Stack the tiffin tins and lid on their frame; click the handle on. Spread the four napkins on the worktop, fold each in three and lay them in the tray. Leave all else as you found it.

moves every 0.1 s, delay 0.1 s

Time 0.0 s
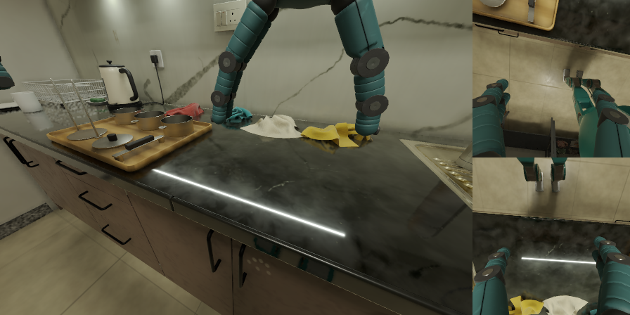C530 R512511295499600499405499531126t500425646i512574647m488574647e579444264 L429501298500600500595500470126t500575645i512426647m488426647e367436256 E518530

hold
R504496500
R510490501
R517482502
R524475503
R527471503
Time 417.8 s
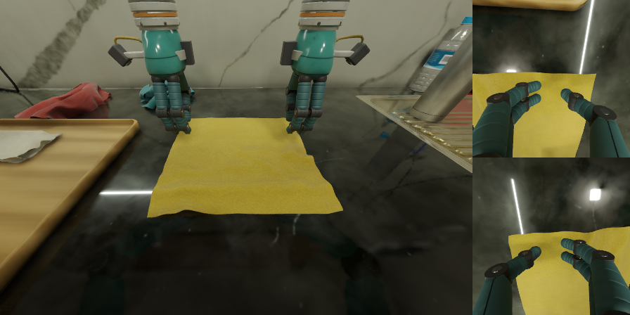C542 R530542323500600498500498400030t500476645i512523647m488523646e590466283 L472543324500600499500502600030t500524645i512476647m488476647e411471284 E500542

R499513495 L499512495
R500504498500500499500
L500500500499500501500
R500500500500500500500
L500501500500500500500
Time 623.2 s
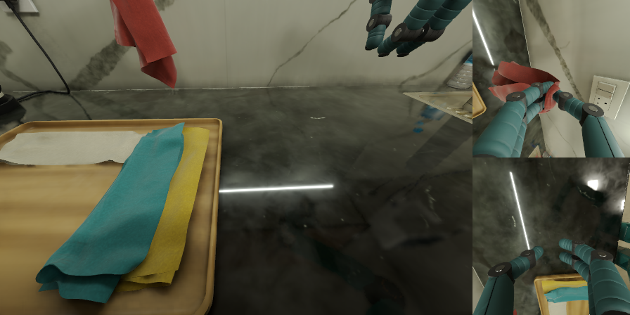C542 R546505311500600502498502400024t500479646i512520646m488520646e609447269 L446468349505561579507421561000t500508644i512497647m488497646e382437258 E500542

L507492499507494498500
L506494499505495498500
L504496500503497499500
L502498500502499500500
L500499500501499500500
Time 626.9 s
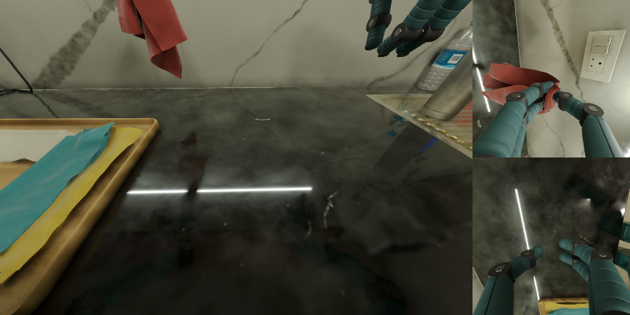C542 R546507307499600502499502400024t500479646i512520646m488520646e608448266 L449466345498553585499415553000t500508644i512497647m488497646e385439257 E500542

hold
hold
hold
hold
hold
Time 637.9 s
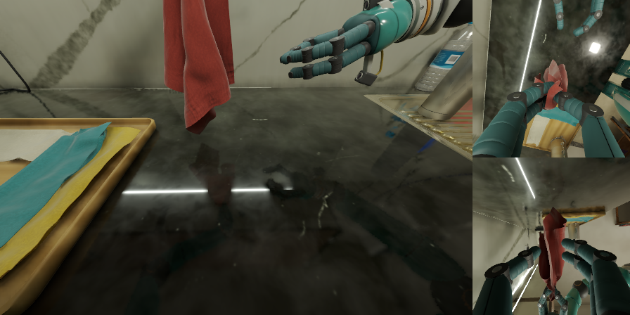C542 R522515321405533498502500400032t500475646i512524646m488524646e610501256 L487479324500600500526500404000t500507644i512498647m488497646e429439280 E500542

R499501501500500501500 L500500500500512500500
L501500500500509500500
R499500500500500501500 L501500500500506500500
R500500500
L500500500500501500500
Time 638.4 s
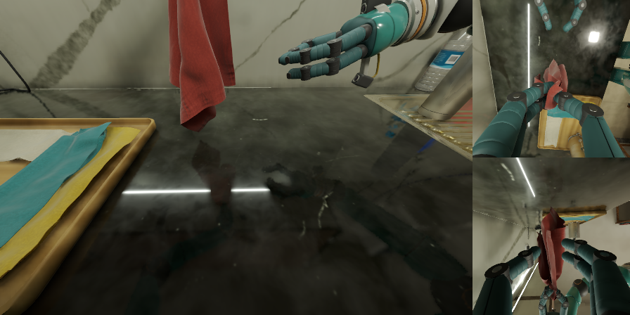C542 R522515322405531498502500400032t500475646i512524646m488524646e609502256 L487479324500600500506500400000t500507644i512498647m488497646e429439280 E500542

hold
hold
hold
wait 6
R497500500t500505500i500496500m500496500
R495501500500501501500
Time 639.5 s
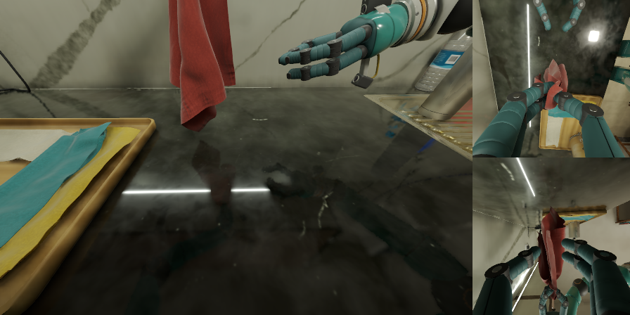C542 R522515322405531498502500400032t500475646i512524646m488524646e609502256 L487479324500600500505500400000t500507644i512498647m488497646e429439280 E500542

R492501500i500496500
R489502500500501502500t500503499
R486502500500501502500t500509497i500493498m500494498
R485503500500501502500t500503499i500499500m500499500
R484502500501501503500t500507498i500495499m500495499
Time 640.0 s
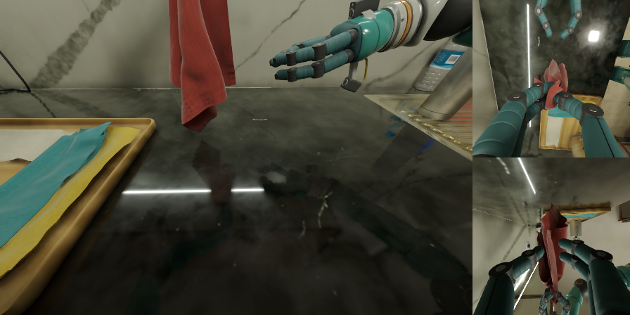C542 R517516322404528499501499400020t500482645i512519646m488519646e607504256 L487479324500600500505500400000t500507644i512498647m488497646e429439280 E500542

R483502499500502503500t500495501i500502501m500501501
R483502499500502502500t500495502i500502501
R483503500500501502500e494503503
R484503500500501502500
R484503500500502501500t500499500
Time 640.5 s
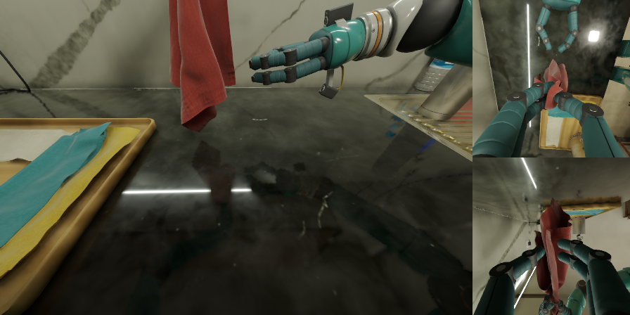C542 R508517321403524502498500400020t500481645i512518646m488518646e603508257 L487479324500600500505500400000t500507644i512498647m488497646e429439280 E500542

R483502500500502501500
R484502500
R486502501501501501500
R488502501
R492502500500501501500
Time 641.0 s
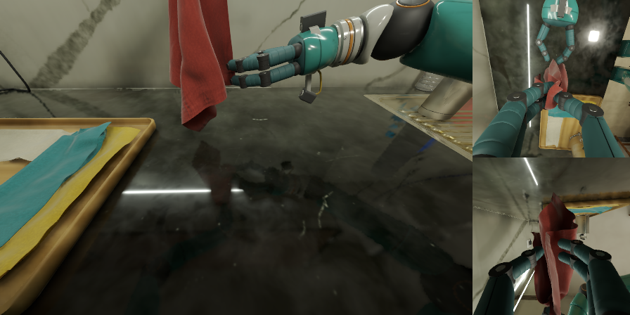C542 R499518322402521504496500400022t500480645i512519647m488518646e599510259 L487479324500600500505500400000t500507644i512498647m488497646e429439280 E500542

R495501500
R497501500
hold
R500500500
hold
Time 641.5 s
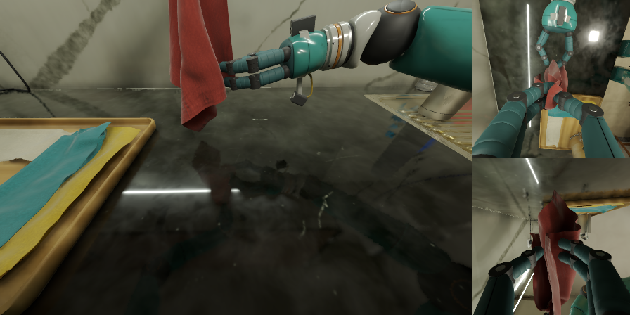C542 R496519322402520505495500400022t500480645i512519647m488518646e597511259 L487479324500600500505500400000t500507644i512498647m488497646e429439280 E500542

Rt500504500i500496500m500497500
Rt500505500i500495500m500496500
Ri500495500
Rt500505500i500495500m500496500
Rt500505500i500495500m500496500
Rt500505500i500495500m500496500
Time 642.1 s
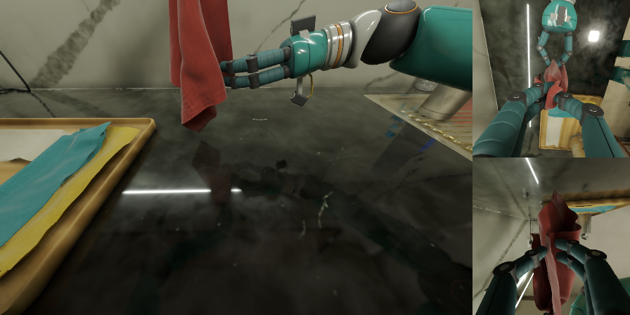C542 R496519322402521505495500400011t500486645i512513647m488514646e597511259 L487479324500600500505500400000t500507644i512498647m488497646e429439280 E500542

Rt500505500i500495500m500496500
Rt500505500i500495500m500496500
Rt500505500i500495500m500496500
Rt500505500i500494500m500496500
Rt500505500i500494500m500496500
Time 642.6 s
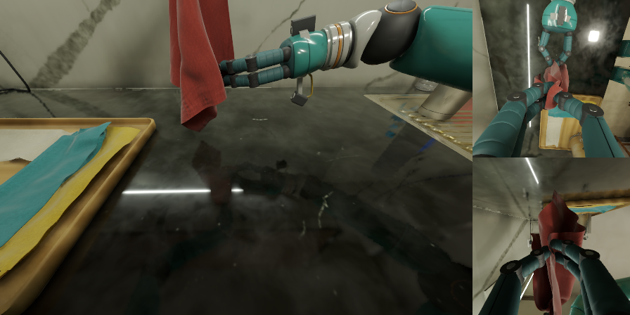C542 R496519322402521505495500400000t500493646i512506647m488508646e597511259 L487479324500600500505500400000t500507644i512498647m488497646e429439280 E500542

Rt500505500m500496500
Rt500503499m500495500
Rt500502499m500494500
Rt500504498m500496499
Rt500510496i500491496m500495497
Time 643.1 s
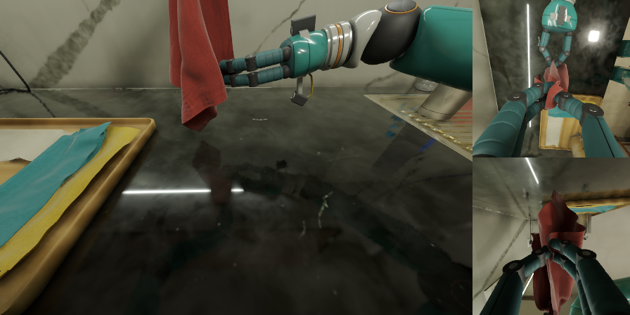C542 R496519322402521505495500400000t500493647i512505649m488505648e597511259 L487479324500600500505500400000t500507644i512498647m488497646e429439280 E500542

Rt500517492i500486493m500491494
Rt500520489i500483491m500487493
hold
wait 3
R504497500500500498500 L499500500
R509494500500500497500 L499500500500499500500
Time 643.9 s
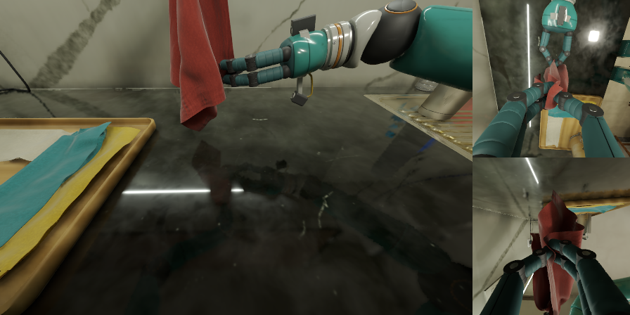C542 R496519322402521505495500400000t500495646i512504648m488505647e597511259 L487479324500600500505500400000t500507644i512498647m488497646e429439280 E500542

R513490500500499496500 L499500500500498500500
R517487500499499495500e514480503 L499500500500498500500
R521482500499499493500 L499500500500498500500
R523478500500499492500 L499501500500497500500
R521477500501500491500 L499502500500496500500
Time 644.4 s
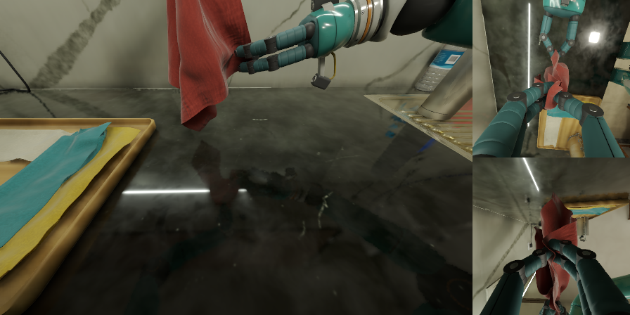C542 R504513322405530504496500400000t500495646i512504648m488505647e604503260 L487479324500600500508500400000t500507644i512498647m488497646e429439280 E500542

R519476500501501490500 L499501500500497500500
R517475500502502489500 L498500500500497500500
R515474499502503489500 L498500500500497500500
R513474499502504490500e512466500 L498500500500497500500
R512474500503504490500 L499500500500497500500
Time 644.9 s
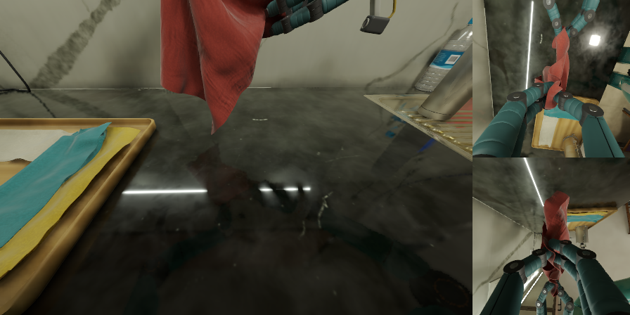C542 R514501322411545507494503400000t500495646i512504648m488505647e612487261 L486480324500600500514500401000t500507644i512498647m488497646e428439280 E500542

R510474500504505490500 L499500500500497500500
R507474499504505491500 L498501500500497500500
R504474499505505491500 L498501500501496500500
R503475499505506492500 L498500500501496500500
R502475499506507492500 L498500500500497500500
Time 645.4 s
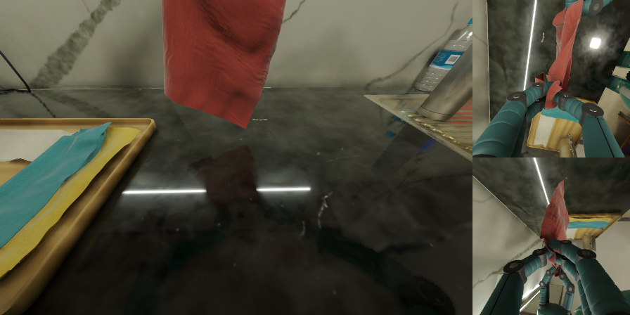C542 R519486322423561519486513402000t500495646i512504647m488505647e616470260 L485480324500600500521500402000t500507644i512498647m488497646e427440280 E500542

R502475499506506492500 L499500500500497500500
R502478499505505493500e499476500 L499500500500497500500
R501483499504505495500 L499501500500498500500
R501487500503504496500
R501490500502502497500 L499500500500499500500
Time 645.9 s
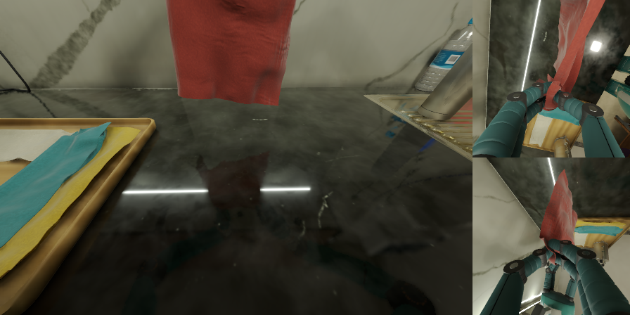C542 R521474321435568534477525406000t500496646i512504647m488505647e616458260 L484480324500600500526500404000t500507644i512498647m488497646e426439280 E500542

R501495500
hold
hold
hold
hold
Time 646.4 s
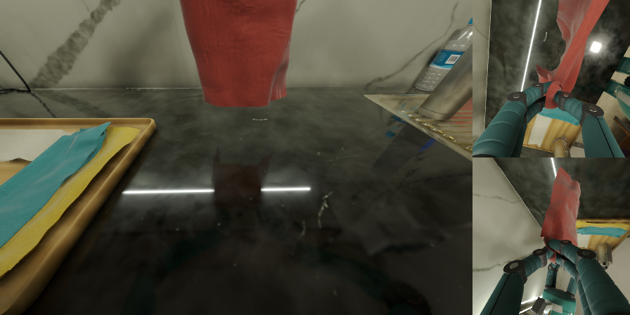C542 R521472321438569536476528407000t500496646i512504647m488505647e615456260 L484480324501600500527500404000t500507644i512498647m488497646e426439280 E500542

hold
hold
hold
hold
hold
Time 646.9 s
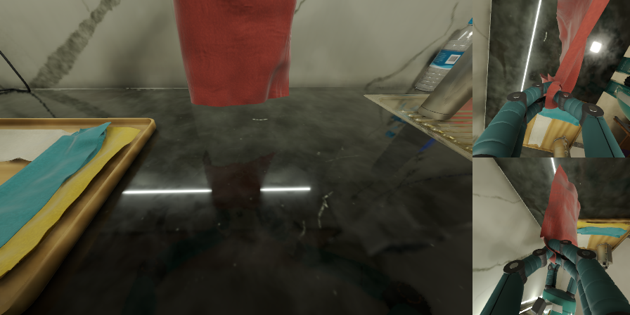C542 R521472321438569536476528407000t500496646i512504647m488505647e615456260 L484480324501600500527500404000t500507644i512498647m488497646e426439280 E500542

hold
hold
hold
hold
hold
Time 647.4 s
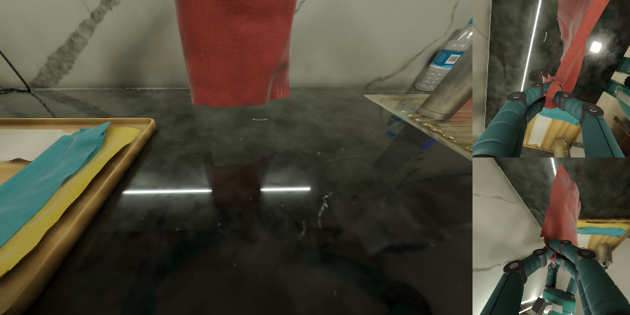C542 R521472321438569536476528407000t500496646i512504647m488505647e615456260 L484480324501600500527500404000t500507644i512498647m488497646e426439280 E500542

hold
hold
hold
hold
hold
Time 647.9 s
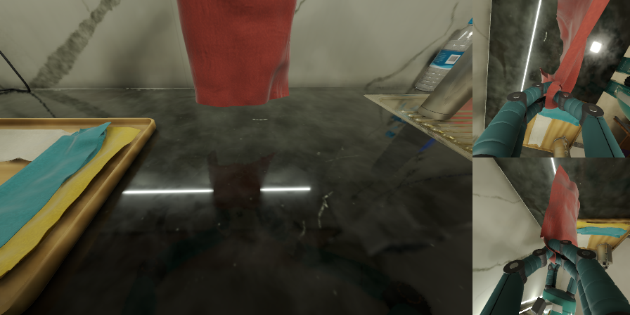C542 R521472321438569536476528407000t500496646i512504647m488505647e615456260 L484480324501600500527500404000t500507644i512498647m488497646e426439280 E500542

hold
hold
hold
hold
hold
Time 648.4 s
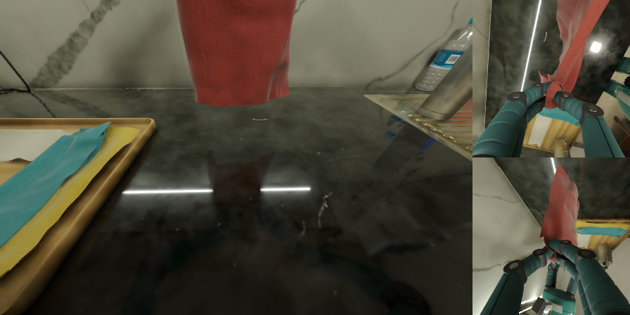C542 R521472321438569536476528407000t500496646i512504647m488505647e615456260 L484480324501600500527500404000t500507644i512498647m488497646e426439280 E500542

hold
hold
hold
hold
hold
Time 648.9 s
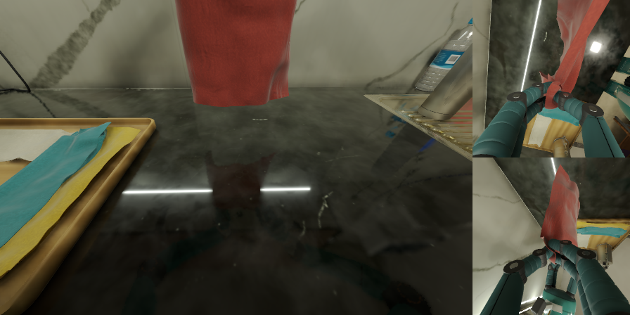C542 R521472321438569536476528407000t500496646i512504647m488505647e615456260 L484480324501600500527500404000t500507644i512498647m488497646e426439280 E500542

L501500500m500514492
L502500500499500501500t500489494i500508495m500506496
L503501499t500506499i500490499m500490499
L503501500t500520501i500476500m500477501
Lt500523502i500475500m500475501
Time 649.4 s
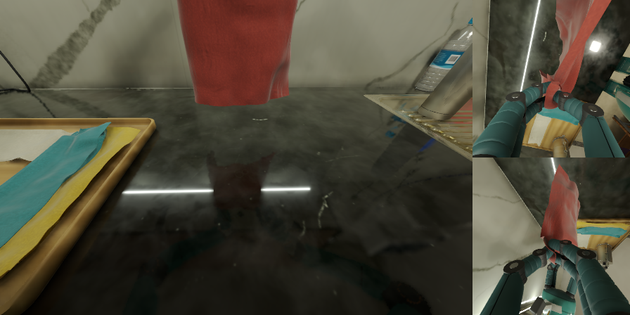C542 R521472321438569536476528407000t500496646i512504647m488505647e615456260 L485480324500600500527500404000t500507644i512496646m488496645e427439280 E500542

Lt500519502i500480501
Lt500507500i500491500m500491500
Lm500497500
Lt500499500
hold
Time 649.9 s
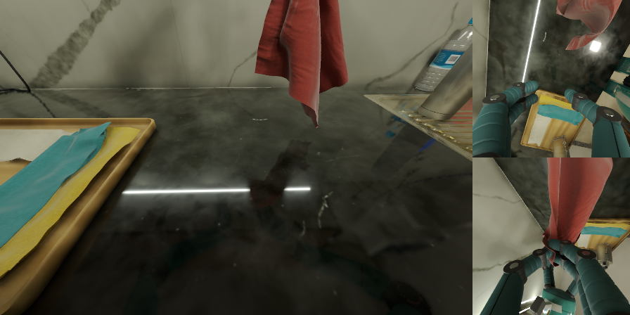C542 R521472322438569536476528407000t500495646i512504647m488505647e615456260 L486480324500600500527500404041t500530645i512472646m488472647e428439280 E500542

hold
hold
hold
hold
hold
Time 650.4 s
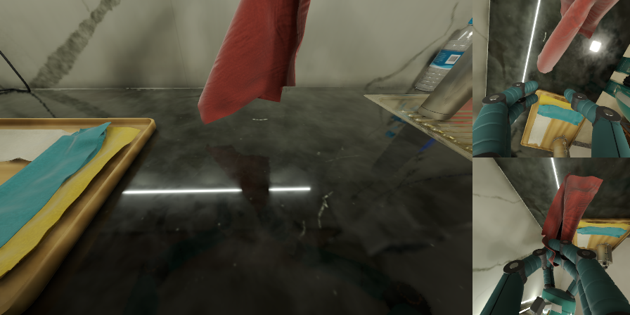C542 R521472321438569536476528407000t500495646i512504647m488505647e615456260 L486480324500600500527500404040t500529645i512472646m488472647e428439280 E500542

hold
hold
hold
hold
hold
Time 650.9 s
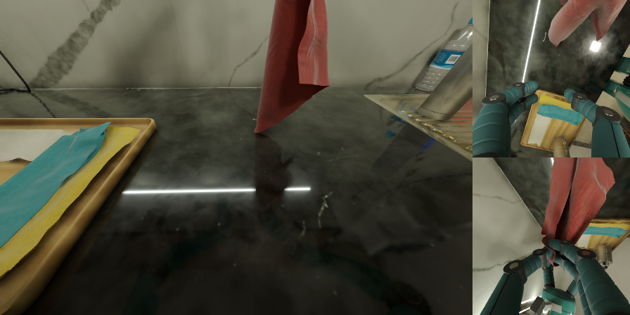C542 R521472321437569536476528407000t500495646i512504647m488505647e615456260 L486480324500600500527500404040t500529645i512472646m488472647e428439280 E500542

hold
hold
hold
hold
hold
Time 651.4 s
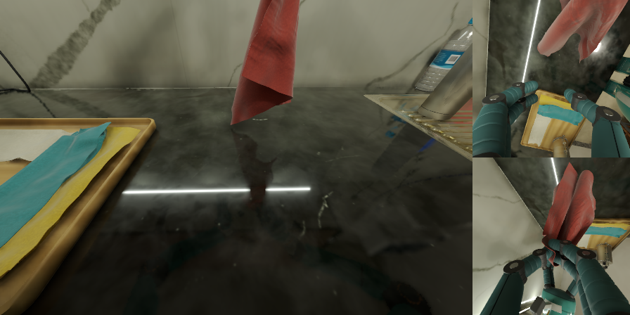C542 R521472321437569536476528407000t500495646i512504647m488505647e615456260 L486480324500600500527500404040t500529645i512472646m488472647e428439280 E500542

hold
hold
hold
hold
hold
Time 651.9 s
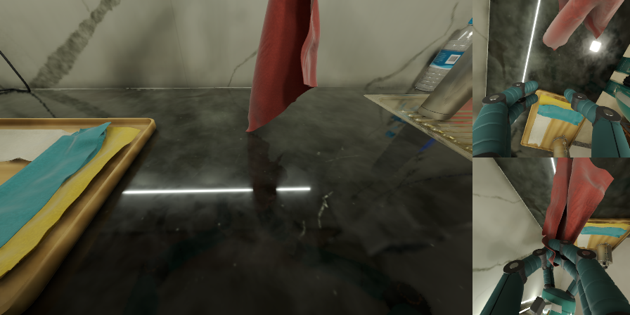C542 R521472321437569536476528407000t500495646i512504647m488505647e615456260 L486480324500600500527500404040t500529645i512472646m488472647e428439280 E500542

hold
hold
hold
hold
hold
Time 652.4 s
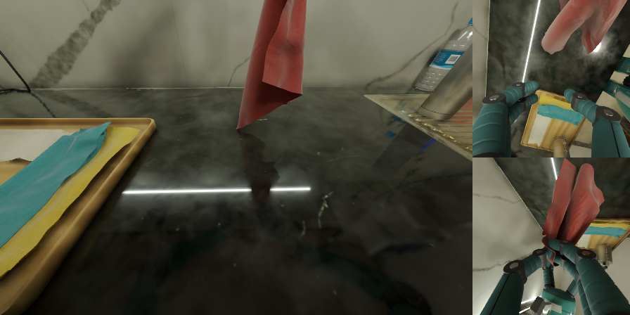C542 R521472321437569536476528407000t500495646i512504647m488505647e615456260 L486480324500600500527500404040t500529645i512472646m488472647e428439280 E500542

hold
hold
hold
R500499500500501499500 L500500500500498500500t500497500i500502500m500502500
R500499500501501498500 L499500499500495500500
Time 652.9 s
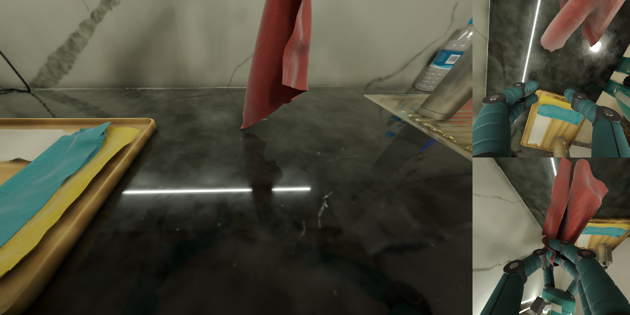C542 R521472321437569536476528407000t500495646i512504647m488505647e615456260 L486480324500600500527500404040t500529645i512472646m488472647e428439280 E500542

R500499500 L498501499500492500500t500491498i500507499m500507499
R501499500501500498500 L497501500500489500500t500498500i500501500m500501500
R501498500502501497500 L496501500500486500500t500491498i500507499m500507499
R501497500502501496500 L496501499500485500500t500502501i500500501m500500501
R501497500502501496500 L496502498500484500500
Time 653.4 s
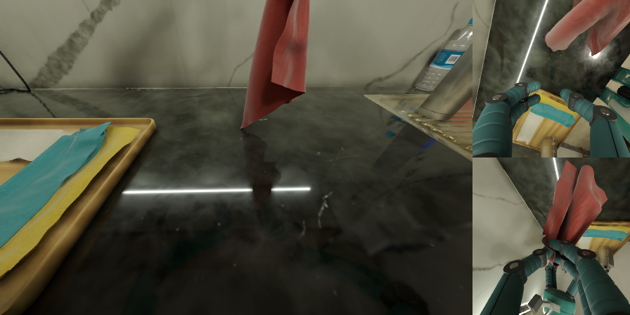C542 R521471322441571539476531408000t500495646i512504647m488505647e615454260 L484480323500600500544500410029t500522645i512476646m488476646e426439280 E500542

R501498500502501496500 L495502499500483500500
R501498499502501496500 L495501500500483500500m500499500
R501498499502500496500 L496501500500484500500t500501500
R501498500502500496500 L496501499500484500500
R501498500502501496500 L496502499500484500500
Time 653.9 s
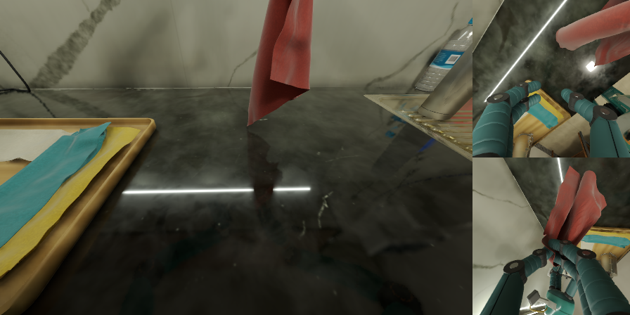C542 R522470321447573542478536409000t500496646i512503647m488505647e614452261 L482481323500600500570500428031t500524645i512476647m488476647e424439279 E500542

R501497500502501496500 L496502499500484500500
R501498500502501496500 L496501499500483500500
R501498500502501496500 L496501499500483500500
R502498500503501496500 L496502499500484500500
R502498499502501496500 L496502499499484500500e496496498
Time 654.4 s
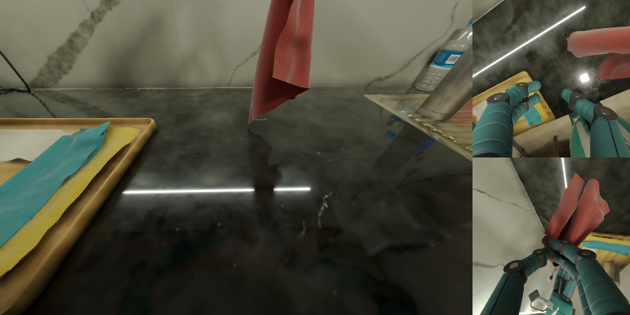C542 R523469322453576546479541411000t500496646i512503647m488505647e612449262 L480482322500600500589500454032t500525645i512476647m488476647e421439278 E500542

R501498500502501496500 L496503499498484499500
R501497500502501496500 L496503500498484499500
R501497500502501496500 L497504500497484500500
R501498500502501496500 L498505500497484500500
R501498500502500497500 L498505500497484499500
